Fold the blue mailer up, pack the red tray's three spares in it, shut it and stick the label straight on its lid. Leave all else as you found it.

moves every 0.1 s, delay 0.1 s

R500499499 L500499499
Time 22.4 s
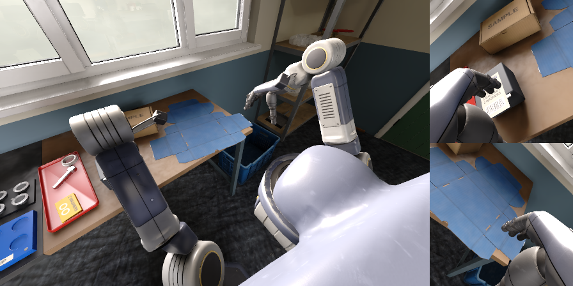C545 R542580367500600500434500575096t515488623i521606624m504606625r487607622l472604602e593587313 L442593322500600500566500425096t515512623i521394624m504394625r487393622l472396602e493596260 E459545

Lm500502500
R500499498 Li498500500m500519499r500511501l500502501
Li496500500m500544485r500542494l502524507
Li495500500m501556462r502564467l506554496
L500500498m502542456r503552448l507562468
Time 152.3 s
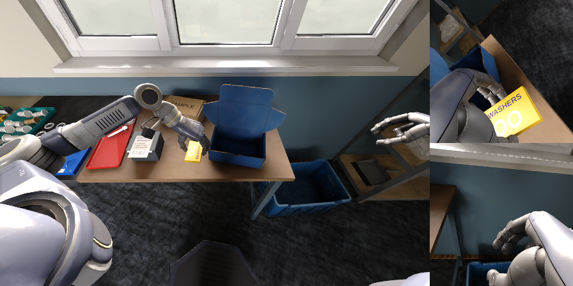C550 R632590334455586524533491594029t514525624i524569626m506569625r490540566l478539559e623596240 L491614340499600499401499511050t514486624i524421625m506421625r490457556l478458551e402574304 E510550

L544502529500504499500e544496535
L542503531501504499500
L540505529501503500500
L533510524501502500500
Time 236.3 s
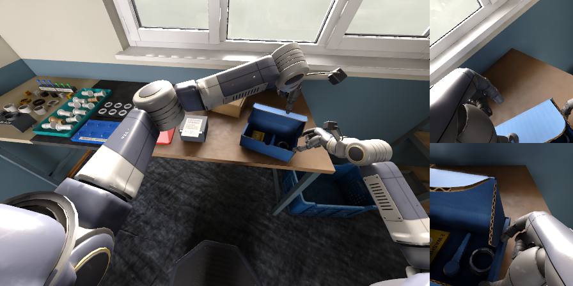C550 R588622354451582529546497588043t520507625i516587625m506544573r490541564l479540558e616605242 L568586366522597508459516410030t515485624i515422626m506456574r490460566l478461559e470558325 E510550

L495513492504500498500
L495512490504500497500
L495512490504500497500
L495513491505500498500
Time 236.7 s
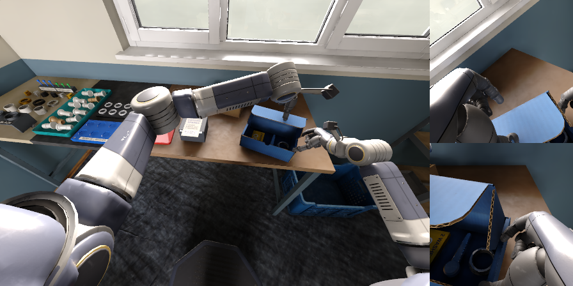C550 R588622354451582529547497588043t520507625i516587625m506544573r490541564l479540558e616605242 L567590362525596513460522411030t515485624i515422626m506456574r490460566l478461559e465562326 E510550

L495514492506500498500e491507501
L496515493506500497500e491506501
L496515494506500497500e493510500
L497516495505500498500t500500501e493512500
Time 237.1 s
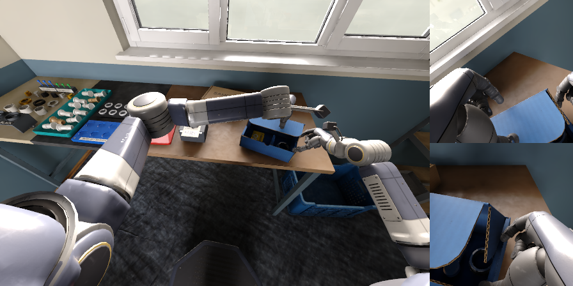C549 R588623354451582528546497588043t520508625i516587625m506544573r490541564l479540558e616605242 L565597359529593522461532414031t515485624i515422626m506456574r490460566l478461559e461566326 E510550

L497516497506500497500
L498517499506500497500
L500515501505500498500t499498500
L501516503503500499500
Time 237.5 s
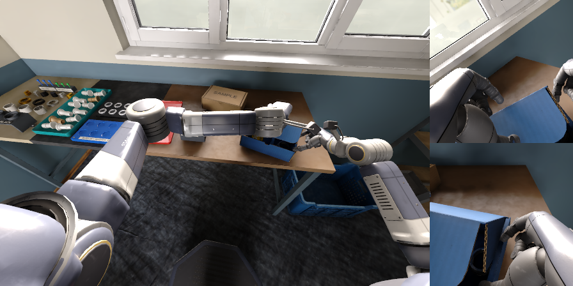C549 R588622354451582529546497588043t520507625i516587625m506544573r490541564l479540558e617605243 L565602358532590528462540416033t516487625i515422626m506456574r490460566l478461559e459571326 E510550

L502515506502500499500t499497500
L503515509t499496499
L504513510499500500500
L504513511497500501500t499495499e507500499
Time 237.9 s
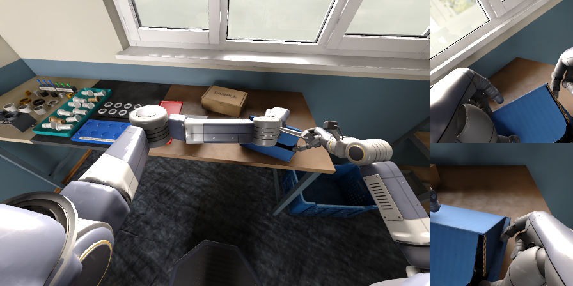C549 R588622354451582529546497588043t520508625i516588625m506544573r490541564l479540558e617605243 L566609361533590530462541417032t515486624i515422626m506456574r490460566l478461559e460574325 E510550

L504512512496499502500
L504510511497499502500
L503508508497500501500t500494500
L502505504t501493500m500499504
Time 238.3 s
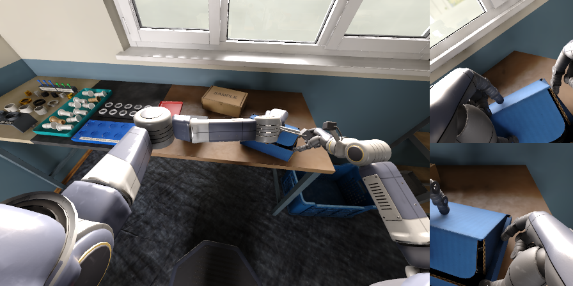C549 R588623354451582528546497589043t520509625i516589625m506544573r490541564l479540558e617605243 L568613364530592525462536415034t513489624i515422626m506456572r490460566l478461559e463574325 E510550

L501503503t502492500
Lt503491500m500500503
hold
Lt503490499
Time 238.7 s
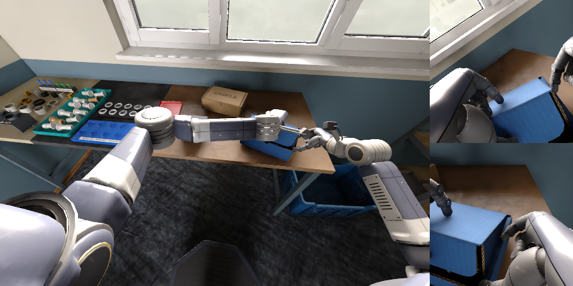C549 R588623354451582528546497589043t520509625i516589625m506544573r490541564l479540558e617605243 L568613364530592525461535415034t513488624i515422626m506456575r490460565l478461559e463574325 E510550

L501502502m500501500r500500501
L501504502t504490499
L500506502t504490499
L500508501501500500500t504490499
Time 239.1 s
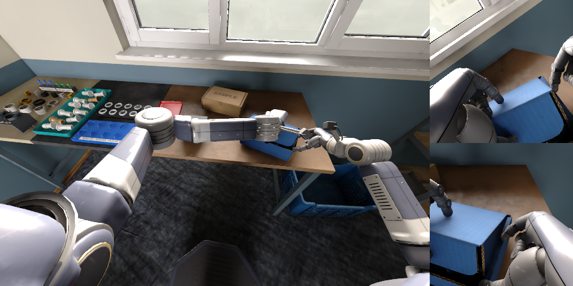C549 R588623354451582528546497589043t520509625i516589625m506544573r490541564l479540558e617605243 L568614364530592525461535415032t514486624i515422626m506457575r490460565l478461559e463575325 E510550

L499509500502501499500
L499508498503503498500t503490499r500500502
L498506497503503498500t503490499
L499504498503502498500m500500499
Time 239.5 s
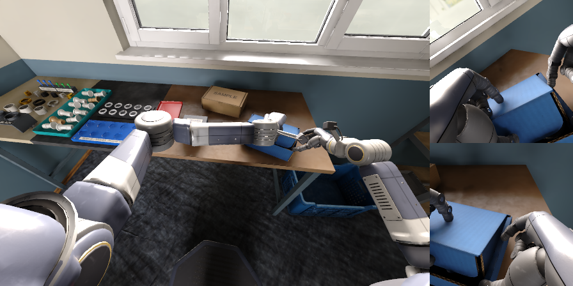C549 R588623354451582528546497589043t520509625i516589625m506544573r490541564l479540558e617605243 L567617363532591527459539417031t516485624i515421626m506457575r490460566l478461559e460578325 E510550

Lm500500499
L500501500500501499500
Lt501491499
hold
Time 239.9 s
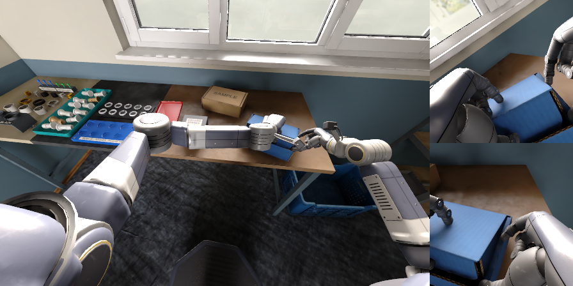C549 R588623354451582528546497589043t520509625i516589625m506544573r490541564l479540558e617605242 L567618362534590528458541419031t516484624i515421626m506457574r490460567l478461559e459579324 E510550

hold
L499501500r500501500
R498508499 L497502498t500492500i500502500
R498505500497500500500 L495502495
R498501501497502500500 L493503494i501504499r500500499e495499501
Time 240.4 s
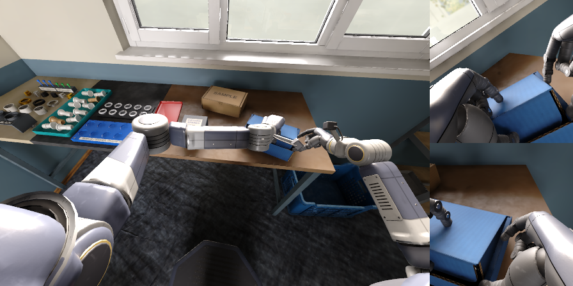C550 R588622354451583528547498588043t519508625i516589625m506544573r490541564l479540558e616605243 L566618361534590528458541419030t516483625i515419626m506457574r490460567l478461559e458579324 E510550

R499496502497503500500 L494503496495499503500e499493502
R502492502498503501500t497501500 L495503497490499506500t499494499i501506499e504490502
R508488498i500498500m500500499 L497505497487500507500t499496499i500507499e507488502
R512487494t500499499i500501500m500500502r500500502l500500501 L498507497486500507500t499498499i500508499
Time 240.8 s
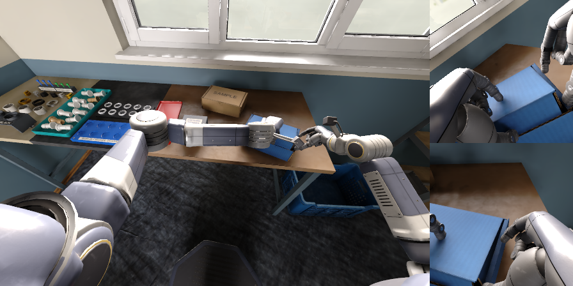C550 R589620354451583528550500586042t515508625i515586625m506544573r490541564l479540558e617603243 L564620359528595517457528414026t516479624i516418625m506457574r490460566l478461559e458575324 E510550

R510490493 L499509497488500506500t499501500i499508500
R506494495 L499511497492501504500t499503500
Rl500499501 L499509498t500506500i500506500
R500498499 L498507499t500505500
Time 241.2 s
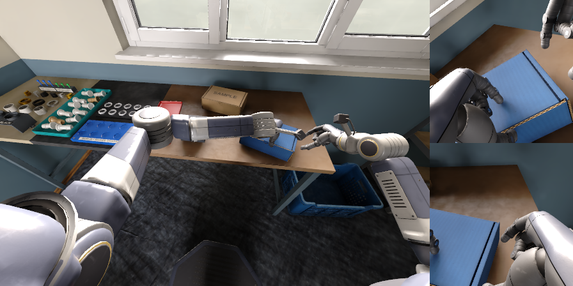C550 R593617352451583528550500586044t515506624i515587625m506544575r490541566l478540559e618602242 L563623358522597505455515412026t515481624i514423625m506457574r490460566l478461559e461574325 E510550

L498505499i501504500
hold
Rl501500500
Li500503500
hold
Li500503501
R498499502500500499500 L499503499t500492500i500509500
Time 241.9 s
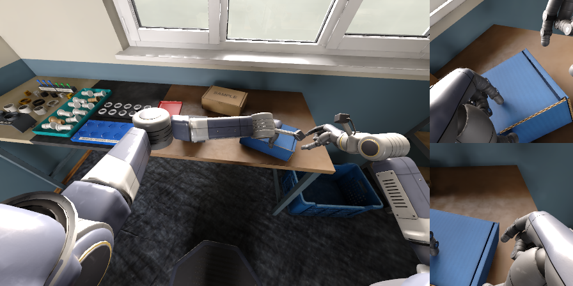C550 R593617353451583528550500586044t515506624i515587625m506544575r490541566l479539560e619602242 L563624358522597506455516412029t515484624i515423625m506457574r490460566l478461559e461575325 E510550

R496497506 L499499499t500497500i500502500
R493493511500499499500 L497492499501499500500t500493500i501508499m500500498r500499498l500499499
R489490516499498498500 L493483500503499499500t501490499i502512498m500500497r500500497l501500497e494492502
R487487519499498498500 L482475503505499499500t501489498i501511498m500500497r500500497l501499497e484486504
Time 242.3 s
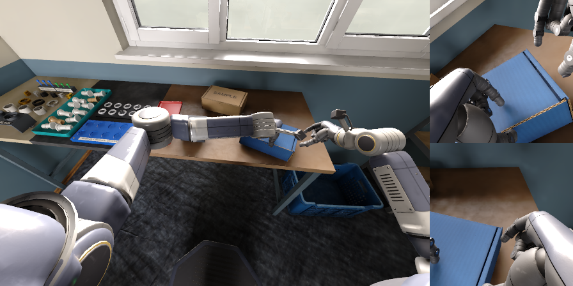C550 R590615357453584527549500587044t515506624i515587625m506544575r490541566l479539560e619599248 L562620358522597508456517412018t515477624i516430625m506457572r490460565l478461558e459573325 E510550

R487487521499498497500 L468474506507498501500t501490498i501509498m500500497r500500497
R487487521499498497500 L457474509509496502500t499504501i499496501m500500503r500500502l500500503
R487487521499498498500 L451474510511496502500t499502501i499498501m500500503l500501503e459489499
R489490517 L448477508511495503500t499504502i499496502m500499504r500500503e458487497
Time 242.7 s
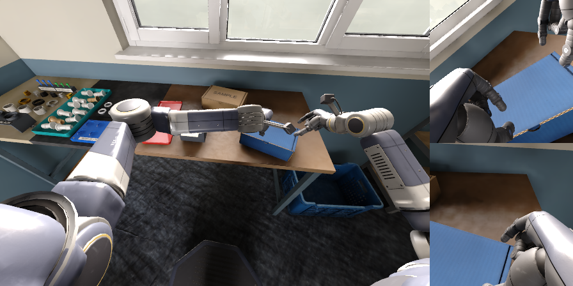C550 R585609367455586523546500589044t515506624i515587625m506544575r490541566l479539560e620593260 L542608362519595524460530413013t515473624i516433625m506457573r490460565l479461559e445568325 E510550

R492493510500500499500 L446481505511494503500t500499500i500501500m500499501e459489494
R496496504500500499500 L446485501511492503500t500501501i500500501e462491492
L446489497512491503500t500501500
L446495492512489504500
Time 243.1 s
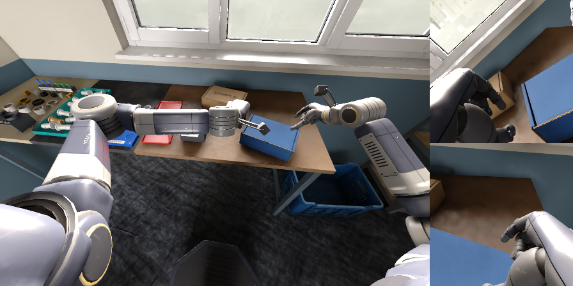C550 R583607369455587523546500589044t515506624i515587625m506544575r490541566l479539560e619590264 L522601363512591540467541415014t515473624i516433626m506456574r490460566l479461559e427563321 E510550

L445499488512488504500e472500488
Re501496501 L444503485512487504500e474501487
L443504484512486504500e476505486
L444505483512485504500e478506487
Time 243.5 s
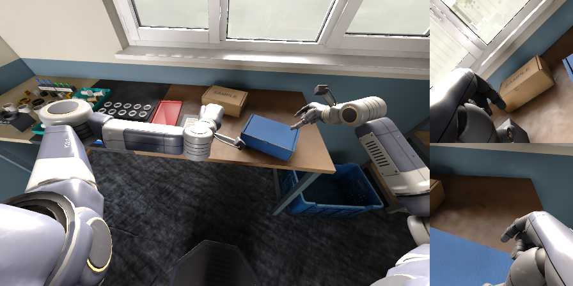C550 R584607369455587523546500589044t515506624i515587625m506544575r490541566l479539560e620589263 L497602358498582556480555419014t515474624i516433626m506456574r490460566l479461559e415565315 E510550

R499500499 L444506483512485504500e481506487
L452506485510487504500e484505489
L465504489507491503500e490501492
L480502493505494502500e495501497
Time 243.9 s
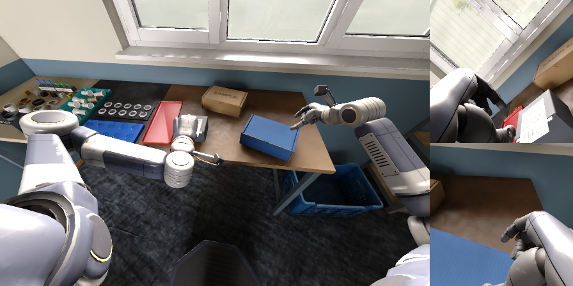C550 R584607370455587523546500589044t515506624i515587625m506544575r490541566l479539560e620589264 L477603352483573566492566425014t515474624i516433626m506456574r490460566l479461559e407566310 E510550

L492501497
hold
hold
hold
hold
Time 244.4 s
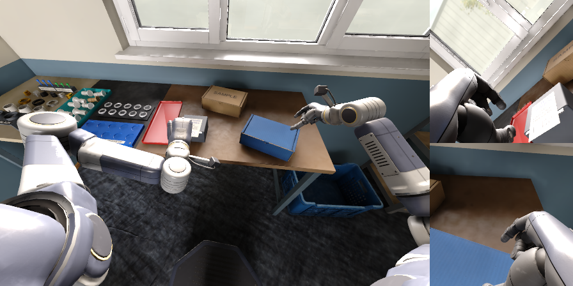C550 R583607370455587523546500589044t515506624i515587625m506544575r490541566l479539560e620589264 L475604352481571567493567426014t515474624i516433626m506456574r490460566l479461559e407567310 E510550

L500500498
hold
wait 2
Rt500510500i500491500 L499505500502500500500
Rt500513500i500487500 L499511501505500500500
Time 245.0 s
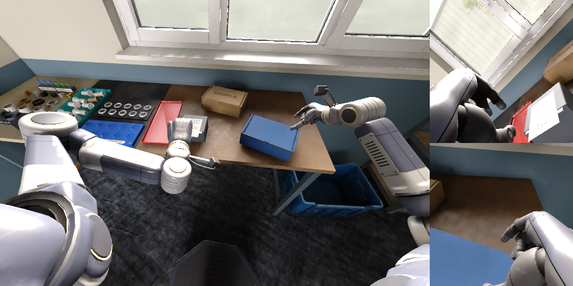C550 R583607370455587523546500589042t515507624i515585625m506544575r490541566l479539560e620589264 L475605351481571568493568427014t515474624i516433626m506456574r490460566l479461559e408568310 E510550

Rt500513500i500488500 L498520502508500499500
Rt500510500i500488500 L498527503510500499500e502530495
Rt500508500i500490500 L498530504512500499500e499543487
Rt500508500i500495500 L498530504512500498500e498544482
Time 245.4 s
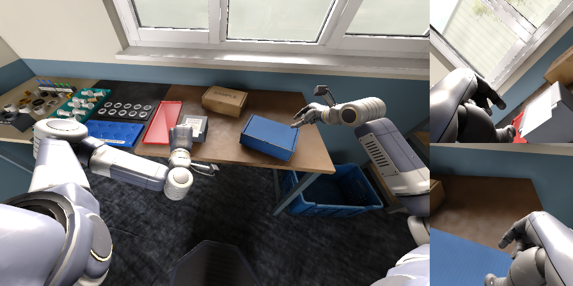C550 R583607370455587523546500589022t515521624i515571625m506544575r490541566l479539560e620589263 L474613353481562576493576436014t515474624i516433626m506456574r490460566l479461559e408580308 E510550

Rt500498500 L499525506510501499500e499536482
Rt500502500i500494499m500500498r500500499l500500499 L500519508508501499500e499527485
Ri500498500m500500499r500499500l500500499 L500512511e500519488
Rt500504500l500501500 L501505513501500500500e500508495
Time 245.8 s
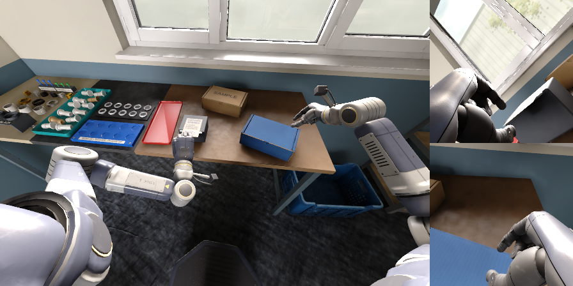C550 R583607370455587523546500589016t515524624i515565625m506544574r490541566l479539559e620589264 L474623357482551584494585447014t515474624i516433626m506456574r490460566l479461559e408592301 E510550

Rt500501500i499500500m500500501l500500501 L501501514
Rt500504499i500494499m500500499r500500499l500500499 L501500512
Rt500501500i500499500m500500501r500501500l500499500 L501499509
Rt500505499i501496499m500500499r500501499l500500499 L500499505
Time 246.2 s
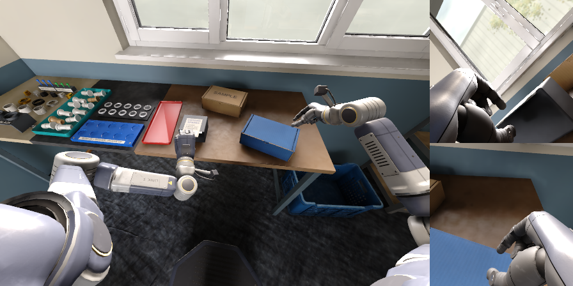C550 R583607370455587523546500589011t515527624i515563625m506544573r490540566l478539559e620589263 L474624363482551584494585447014t515474624i516433626m506456574r490460566l479461559e409592302 E510550

Rt500500501i500504501m500500501r500500501l500500501
hold
hold
hold
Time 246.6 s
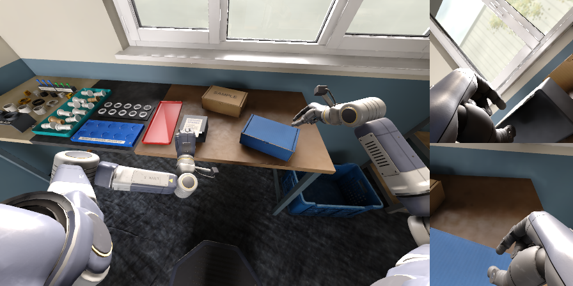C550 R583607370455587523546500589012t515528625i516566626m506544574r490540566l478539560e620589264 L474624364482551584494585447014t515474624i516433626m506456574r490460566l479461559e409592302 E510550

Lt500496500i500505500
Lt500495500i500506500
Li500506500
Lt500496500i500507500
Lt500496500i501507500
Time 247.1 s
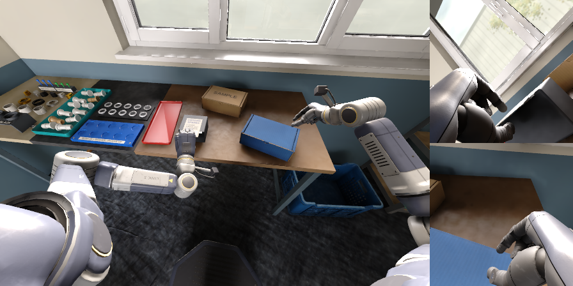C550 R583607370455587523546500589012t515528625i516566626m506544574r490540567l478539560e620589263 L474624364482551584494585447007t515469624i516439626m506456574r490460566l479461559e409592302 E510550

L500500500t500496500i501507499
Lt500496500i501507499
Lt500496500
Lt500496500i499500500
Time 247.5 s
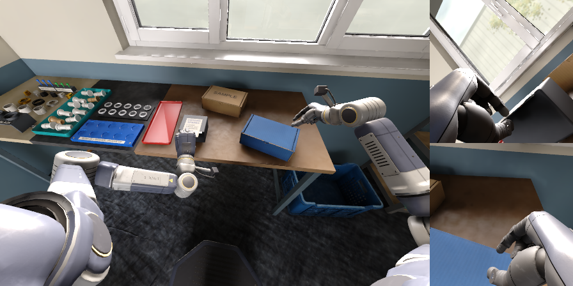C550 R583607370455587523546500589012t515528625i516566626m506544574r490540567l478539560e620589264 L474624364482551584494585447000t515465624i516446626m506456574r490460566l479461559e409592302 E510550

Lt500496500i500499500
Lt500495500
Lt500494500
Lt500498499i500503499
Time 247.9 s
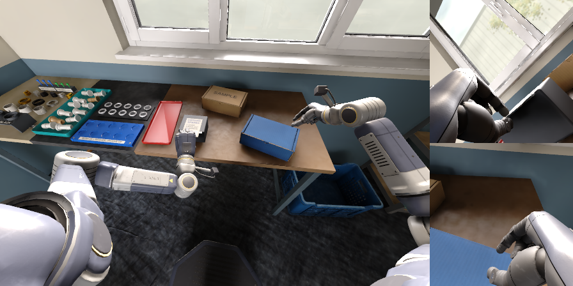C550 R583607370455587523546500589012t515528625i516566626m506544574r490540567l478539560e620589264 L475624364482551584494585447000t515462625i516445626m506456574r490460566l479461559e409592302 E510550

Lt501494497i501508497m500500499r500500499l500499499
Lt501491496i502513495m500500497r500500497l501500498
Lt501489496i502513495l501500497
Li502512496m500500497r500500497l501500497
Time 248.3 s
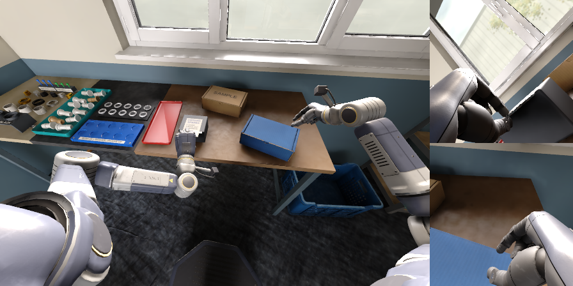C550 R583607370455587523546500589012t515528625i516566626m506544574r490540567l478539560e620589264 L474624364482551584494585447000t515461624i516446625m506456572r490460564l479461558e409592302 E510550

Lm500500497r500500497
Lm500500497r500500497l500500498
Lm500500497r500500497l500500498
Lm500500497r500500497l500500498
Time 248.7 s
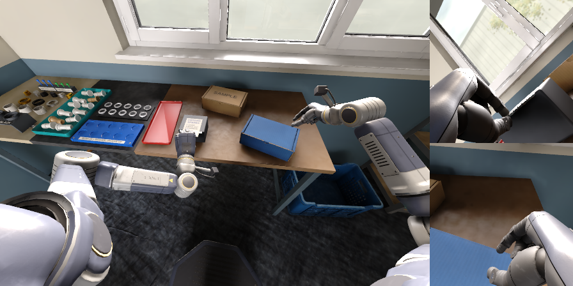C550 R583607370455587523546500589012t515528625i516566626m506544574r490540567l478539560e620589264 L474624364482551584494585447000t515460624i516447625m506456568r490460560l479461555e409592302 E510550

Lm500500497l500499498
hold
Lm500500497r499499498l500499498
hold
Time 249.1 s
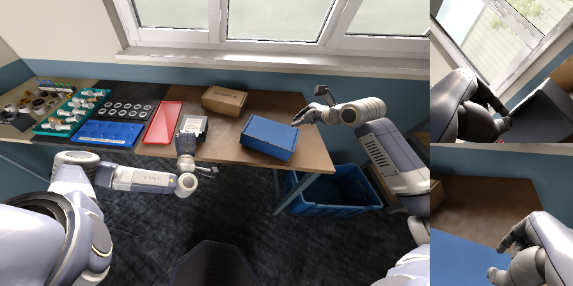C550 R583607370455587523546500589012t515528625i516566626m506544574r490540567l478539560e620589264 L474624364482551584494585447000t515460624i516447626m506456565r491460558l479460553e409592302 E510550

hold
L500497498m500499499r500498499l500499499
L500495496
L499491494
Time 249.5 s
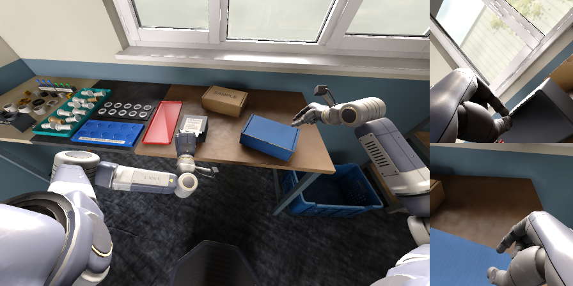C550 R583607370455587523546500589012t515528625i516566626m506544574r490540567l478539560e620589263 L474623364482551584494585447000t515460624i516447626m506455563r490459556l478459551e408592302 E510550

L499487491
L499485489
L498485490
L498486492
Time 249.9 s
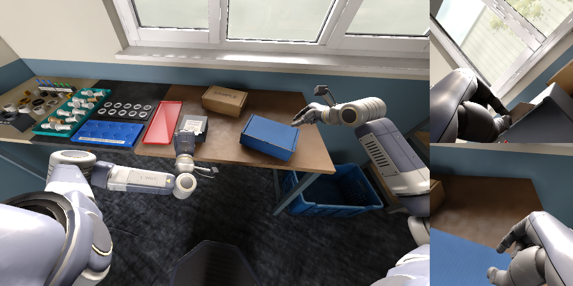C550 R583607370455587523546500589012t515528625i516566626m506544574r490540567l478539560e620589264 L474618360482551584494585447000t515459624i517448625m506455563r490458556l478459551e407590301 E510550

L499486493
L499482493e498491503
L500477494
L505474496500501499500
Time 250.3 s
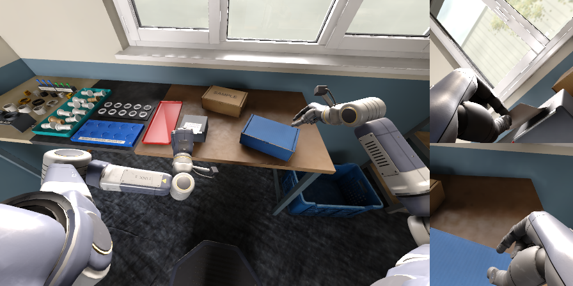C550 R583607370455587523546500589012t515528625i516566626m506544574r490540567l478539560e620589263 L474611358482551584494585447000t515459624i517448625m506455563r490458556l478459551e405587301 E510550

L513475499500502499500
L528481505500505498500
L542488511500507496500e527503520
L549493514500509495500e531503521
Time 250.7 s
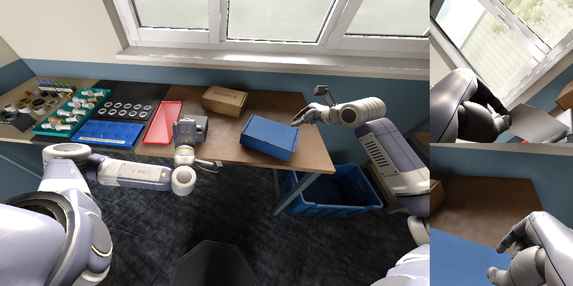C550 R584607370456587523546500589012t515528625i516566626m506544574r490540567l478539560e620589264 L483602359488552584494585447000t515459624i517448625m506455563r490458556l478459551e412587307 E510550

L552494514500510496500e532503519
L552495514500510496500e533503517
R499499499 L552495513499509495500e534501516
L551495510499509495500e535500514
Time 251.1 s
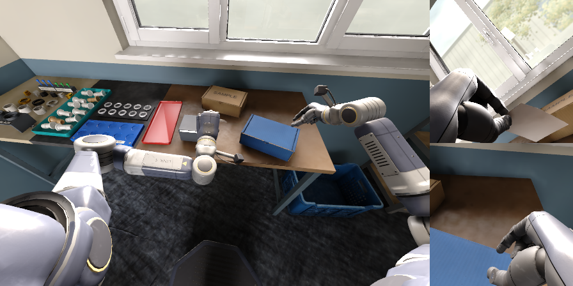C550 R583607370455587523546500589012t515528625i516566626m506544574r490540567l478539560e620589264 L506600366503553585492585447000t515459624i517448625m506455563r490458556l478459551e426588315 E510550

L550496507500508496500e536500512
L549498503500506497500e539501510
L548498497500504498500e541502507
L547500491500503499500e543501505
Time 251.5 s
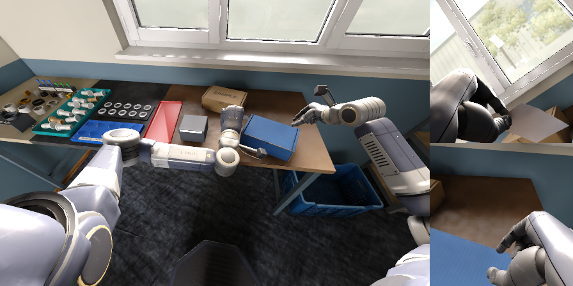C550 R583607370455587523546500589012t515528625i516566626m506544574r490540567l478539560e620589263 L529599369514554583491584447000t515459624i517448625m506455563r490458556l478459551e443589319 E510550

L545501488
L541502487
L536505487
L528507489e532502495
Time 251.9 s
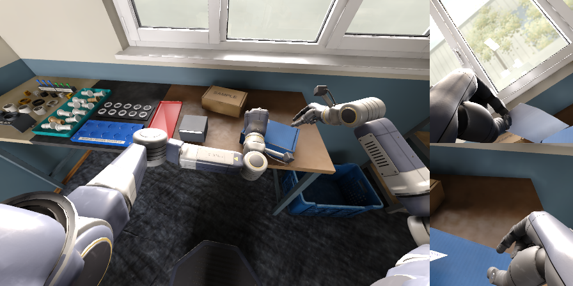C550 R583608370455587523546500589012t515528625i516566626m506544574r490540567l478539560e619589263 L548600365516554583490584447000t515459624i517448625m506455563r490458556l478459551e461590319 E510550

L522510492e523500496
L515512494
L510514496
L506511497
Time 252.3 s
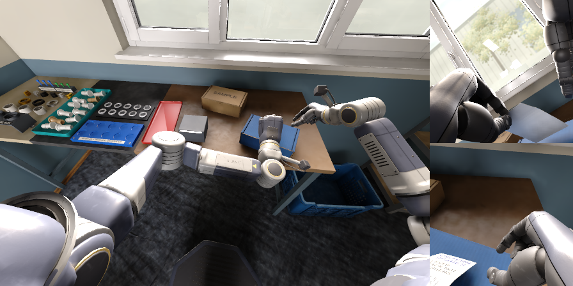C550 R583607370455587523546500589012t515528625i516566626m506544574r490540567l478539560e619589264 L557605362516553583490585447000t515459624i517448625m506455563r490458556l478459551e469591317 E510550

L504507498
L501503499
hold
hold
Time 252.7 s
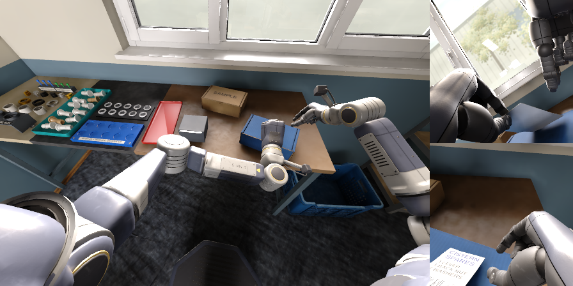C550 R583607370455587523546500589012t515528625i516566626m506544574r490540567l478539560e619589264 L559608361516553583491585448000t515459624i517448625m506455563r490458556l478459551e471592316 E510550

hold
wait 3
L498498499
hold
hold
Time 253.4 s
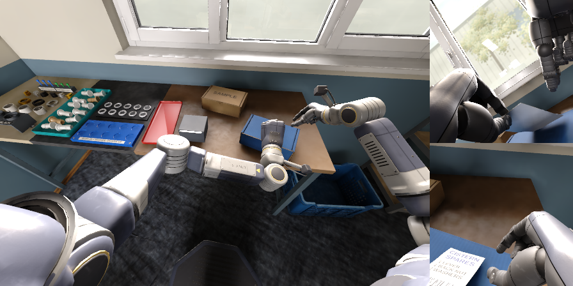C550 R583607370455587523546500589012t515528625i516566626m506544574r490540567l478539560e619589264 L559608361516553583490585447000t515459624i517448625m506455563r490458556l478459551e471592316 E510550

hold
L499501500
L498503501t501493497r500499499
L498506501
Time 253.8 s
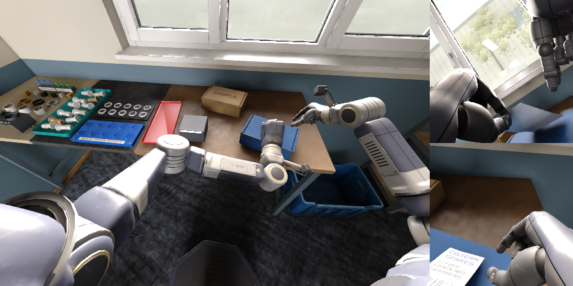C550 R583607370455587523546500589012t515528625i516566626m506544574r490540567l478539560e619589264 L559608362516553583490585448000t515459624i517448625m506455563r490458556l478459551e470593316 E510550

L497510502
L498512501
L498512500
L499509499
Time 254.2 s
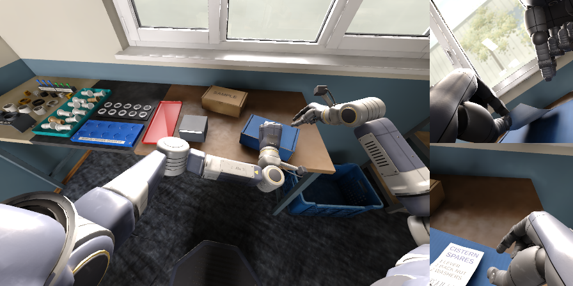C550 R583607370455587523546500589012t515528625i516566626m506544574r490540567l478539560e619589264 L558614362516553583490585448000t515459623i517449625m506455563r490457556l478459551e470595315 E510550

L499506499
hold
L499500499
hold
